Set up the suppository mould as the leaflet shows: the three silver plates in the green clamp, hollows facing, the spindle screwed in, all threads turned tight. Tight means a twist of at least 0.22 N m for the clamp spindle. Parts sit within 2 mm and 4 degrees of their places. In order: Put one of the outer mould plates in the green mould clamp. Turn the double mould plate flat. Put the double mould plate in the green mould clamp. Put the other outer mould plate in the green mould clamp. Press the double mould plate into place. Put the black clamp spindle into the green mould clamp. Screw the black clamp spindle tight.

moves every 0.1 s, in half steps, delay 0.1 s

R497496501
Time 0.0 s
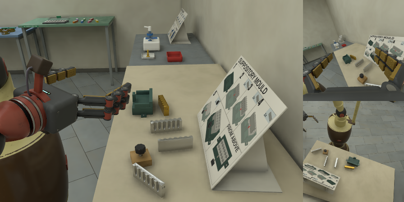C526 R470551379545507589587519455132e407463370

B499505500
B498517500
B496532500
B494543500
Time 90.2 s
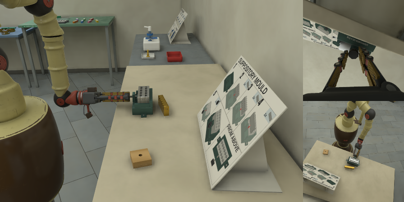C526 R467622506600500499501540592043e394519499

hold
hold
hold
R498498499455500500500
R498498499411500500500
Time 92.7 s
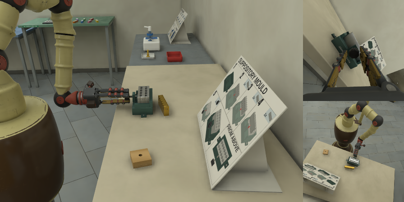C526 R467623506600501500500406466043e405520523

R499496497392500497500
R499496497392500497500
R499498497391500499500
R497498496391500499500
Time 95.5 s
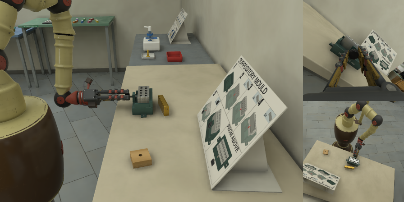C526 R467621507600499500499447415031e404520520

R499506493610500503500
R498506495610500503500
R498506495609500505500
R499504497609498505500
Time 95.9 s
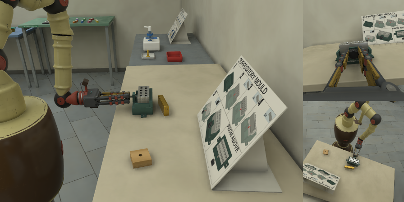C526 R467622506600498499500525403031e402520516

R499504497610498503500
R499504497610498503500
R498504499610498503500
R498502499610498503500
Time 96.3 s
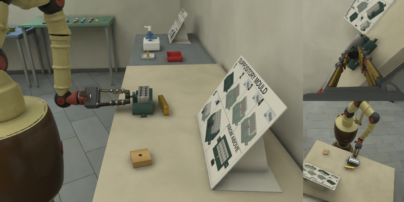C526 R467622506600499499500587451031e400519511

R498502499611496502500
R498502499611496502500
R497500501611498502500
R497500501609498501500
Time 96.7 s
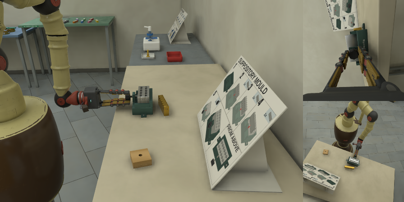C526 R468622506600500499501598520031e398519507

R497498501609498501500
R497498501607498500512
R498496499585498500500e494504486
R498496499558498500500
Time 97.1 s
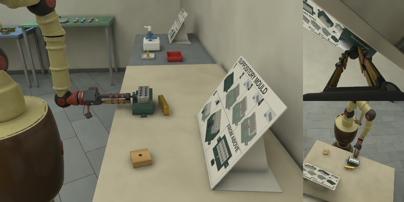C526 R468623506600500499501556583031e396519501

R498496499531500500500
hold
hold
hold
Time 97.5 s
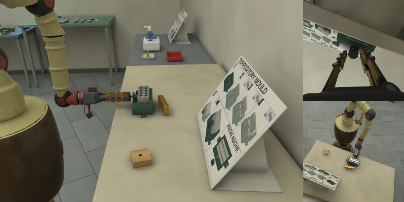C526 R468623506600500499501539592043e395519500

hold
hold
R496496498453500499500
R497496496409500499500
R499498497389500498500
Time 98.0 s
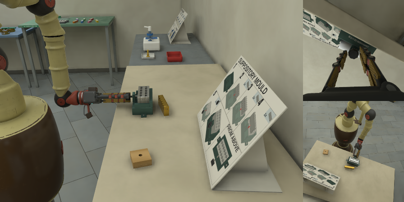C526 R467622506600500499500559581043e395519500

R501498498389500498500
R499498497388500500500
R499496497388500500500
R499496497387500498500
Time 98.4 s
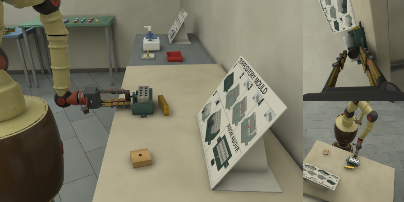C526 R468623506600501500499600502043e399518507

R499498497387500498500
R499498497389502498500
R499498497389502498500
R498496499389500498500
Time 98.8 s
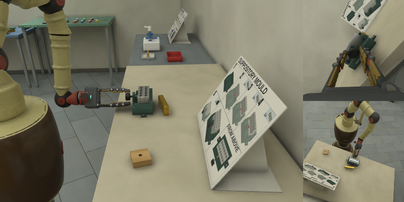C526 R468623506600500499499569427043e401519513

R498496499388500500500
R499498497388500500500
R499498497392500497477
R499496497414500497500
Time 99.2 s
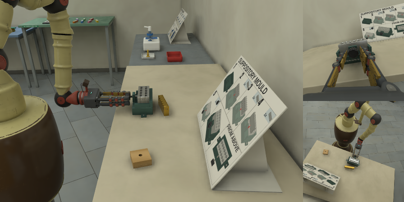C526 R468623506600500499499503400043e403519516

R499496497442500500500
R499498497470500501500
hold
hold
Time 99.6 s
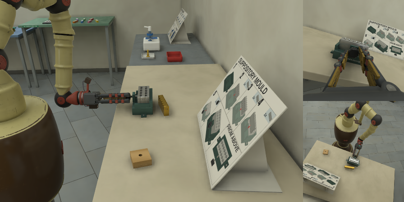C526 R468623506600500499500466406032e404520519

hold
hold
hold
R499496497543500499500
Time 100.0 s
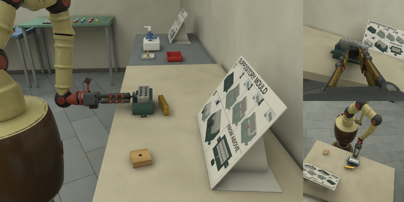C526 R468623506600500499500467406031e404520519

R499496497583500499500
R499496497598500500500
R499494497598500500500
R500496496600500501500
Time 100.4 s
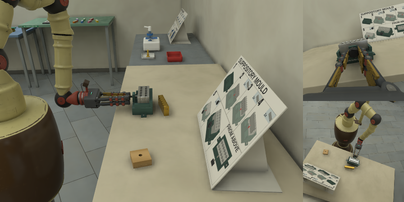C526 R468623507600500499499531405031e402519515

R498496495601500499500
R499496493601500499500
R499496493600500501500
R499496493598500500500
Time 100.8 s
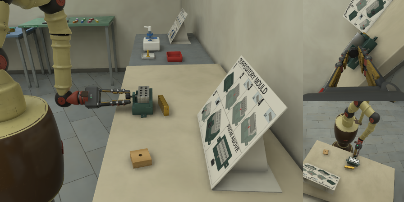C526 R468623507600500500500583444031e401519512

R499498493598500500500
R500498491600500501500
R500500491600500501500
R500500491600502501500
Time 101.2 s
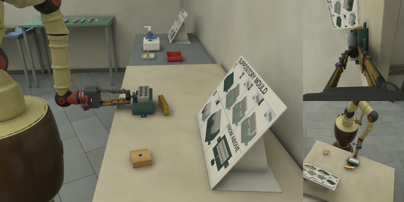C526 R468622507600500501500597523031e398518506

R500502491600502501500
R499502493600502501500
R499502493596500501512
R499504493577500503500
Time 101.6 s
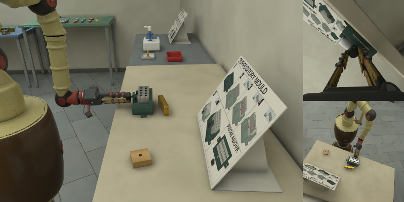C526 R468622507600499500500564577031e397519502

R499504493555502503500
R498504495530500504500
hold
hold
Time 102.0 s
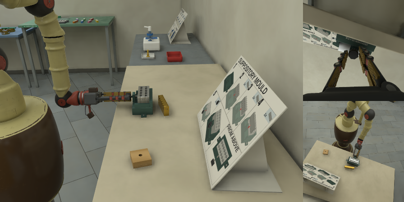C526 R468623506600500500500534594043e395519498

hold
hold
hold
R499498497455502500500
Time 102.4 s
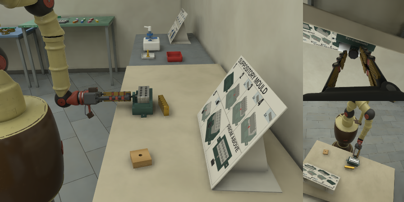C526 R468623506600500500500535594044e395519498

R499498497409502499500
R499498497391500499500
R499496497391500499500
R499496497389500498500
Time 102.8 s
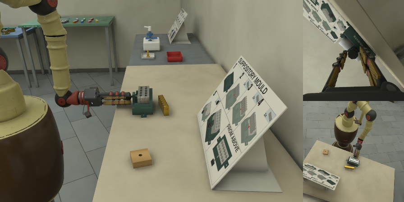C526 R468623506600501499500588547044e397518504

R499496497389500498500
R499498497391500499500
R499498497391500499500
R499496497389500498500
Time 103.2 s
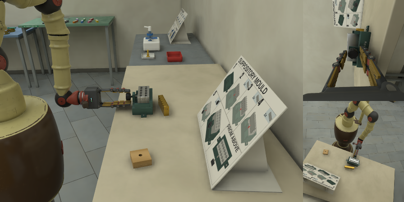C526 R468623506600501500499598478044e399518508

R499496497389500498500
R499498497391500499500
R499498497391500499500
R499496497389500498500
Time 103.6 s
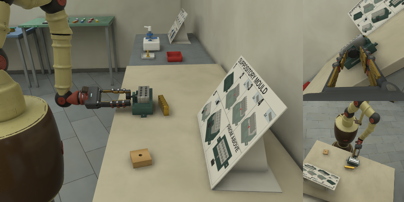C526 R468623506600501500499541409044e402519514

R499496497394500498477
R499498497416500498500
R499498497443500498500
R499496497471500499500
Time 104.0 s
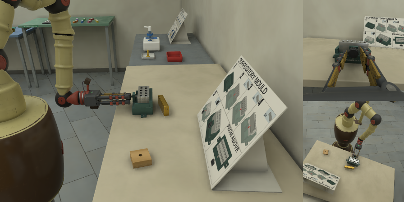C526 R468623506600500499499480402038e404520518

hold
hold
hold
hold
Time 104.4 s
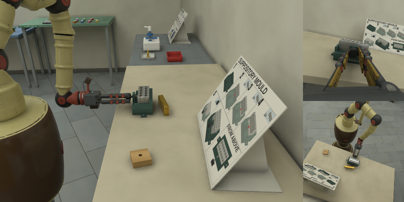C526 R468623506600500499499476403032e404520518

R499496497545500500500
R499496497588500499500
R499496497605500501500
R500496496605500501500
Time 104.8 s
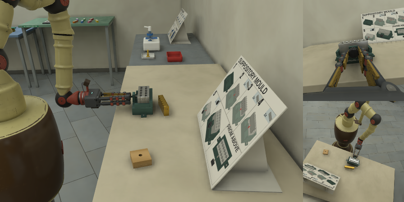C526 R468623506600500499499516401032e403519516

R498496495606500499500e496502489
R498496495607500500500
R499496493607500500500
R499498493603500500500
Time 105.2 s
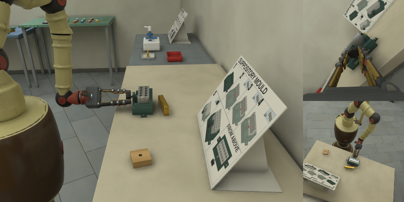C526 R469622507600500499499587450032e401518511

R499498493589500500500
R499500493572500500500
R499500493554500500500
R499500493543500499500
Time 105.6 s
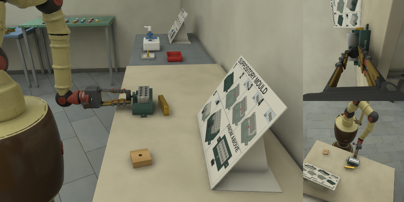C526 R469622507600500500500600503032e400518508

R499500493536500500500
R499500493533502501500
R499502493533502501500
R499502493536500500500
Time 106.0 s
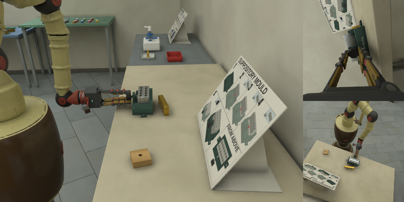C526 R469622507600500500500596529032e399518506

R499502493536500500500
R499502493533502501500
R499502493533502501500
R499502493535502502500
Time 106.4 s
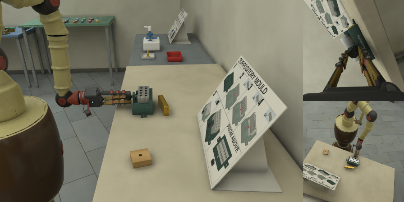C526 R469622507600499500501587550032e399519504

R499502493535502502500
R499502493533500501500
R499502493533500501500
R498502495532502503500
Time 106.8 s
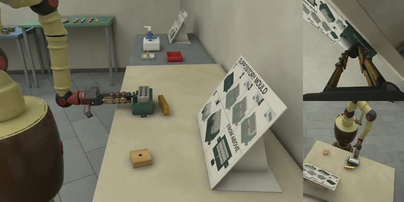C526 R469622507600499500501569573032e398519502

R498502495521502504500
hold
hold
R498504495513500500500
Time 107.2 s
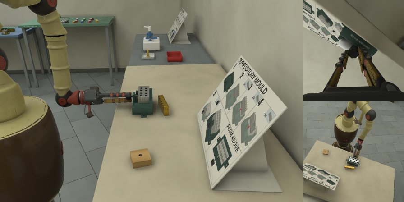C526 R469622507600499500501562579032e397519501

R498504495524500501500
R498502495519500503500
hold
R499500497504500502500
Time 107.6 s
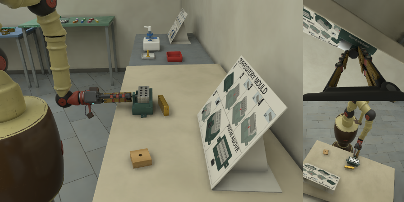C526 R469622506600499500500552585031e397519501

hold
hold
R499500497513500502500
R499500497524500501500
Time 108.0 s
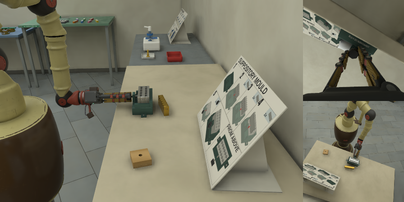C526 R469622506600499500500551586031e397519501

R499500497520500501500
hold
hold
R499498497502500501517
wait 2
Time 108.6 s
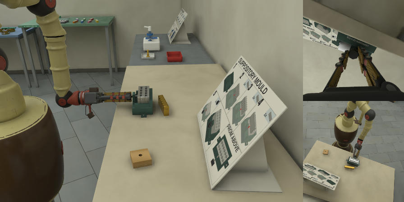C526 R469622506600500500500542591031e396519500

hold
hold
hold
hold
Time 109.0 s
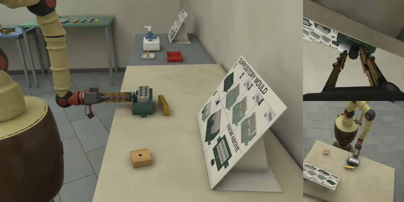C526 R469623506600500500500541591046e396519500

hold
R496496498
R487496498
R474496498
R459492497
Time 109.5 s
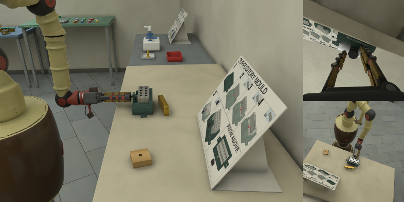C526 R468623506600500500500541591048e395519500

R447484498501500498527
R450460497
R457440496
R470438496
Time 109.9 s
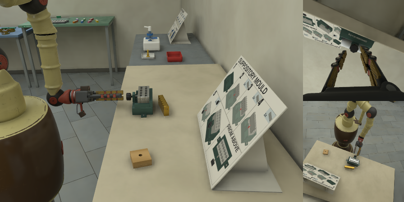C526 R457617506600500500500541591048e385512499

R478450496
R486464497500502500500
R491476500
hold
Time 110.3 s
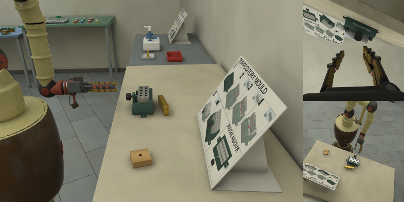C526 R453609506600500500500541591069e381505496

R498494499
hold
hold
hold
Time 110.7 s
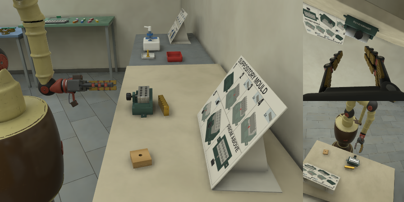C526 R453608506600500499500541591075e381504496

hold
hold
hold
hold
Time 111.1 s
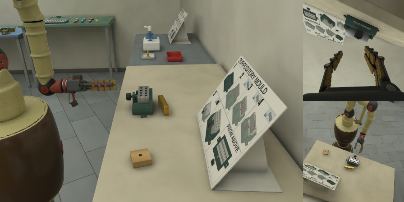C526 R453608506600500499501541591075e381504496

hold
hold
hold
hold
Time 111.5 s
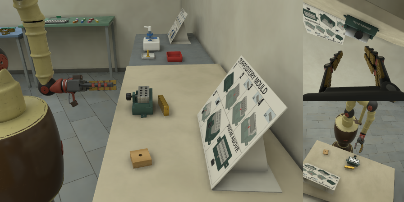C526 R453608506600500499501541591075e381504496

done
